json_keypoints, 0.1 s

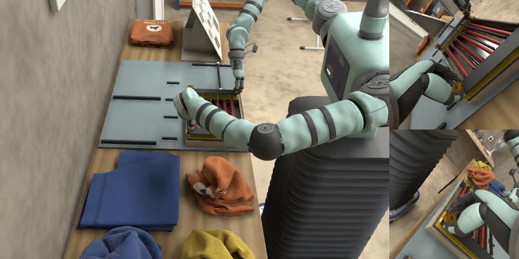R 343 -241 83, 0 -1 -100, 0 100 -1, 18, tips 12 22 104, 20 53 105, 5 54 106. L 526 -1 84, 0 0 -100, 0 100 0, 18, tips 14 -25 104, 20 -55 105, 5 -56 105. Base. Camera 563 979 927, -4 -75 -66, -100 1 5
{"right": {"points": [342.9, -239.8, 203.3, 342.6, -259.7, 83.4, 342.8, -221.4, 83.1], "thumb": [12.0, 22.5, 104.1], "index": [20.2, 52.5, 104.8], "middle": [5.4, 54.2, 105.6]}, "left": {"points": [526.6, -1.3, 203.7, 526.3, 18.4, 83.8, 526.3, -19.8, 83.6], "thumb": [13.9, -24.7, 104.4], "index": [20.4, -54.8, 105.4], "middle": [5.3, -56.1, 104.6]}, "base": [0.0, 0.0, 0.000]}

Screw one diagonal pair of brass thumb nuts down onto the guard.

{"right": {"points": [341.7, -239.4, 202.7, 336.3, -260.3, 82.9, 347.3, -221.4, 82.5], "thumb": [12.0, 20.5, 104.1], "index": [20.1, 53.0, 104.9], "middle": [5.5, 55.2, 105.6]}, "left": {"points": [527.4, -1.6, 204.1, 532.2, 16.8, 84.0, 521.6, -21.5, 84.3], "thumb": [13.9, -23.7, 104.4], "index": [20.5, -55.4, 105.4], "middle": [5.2, -58.2, 104.6]}, "base": [-0.1, 0.1, 0.000]}
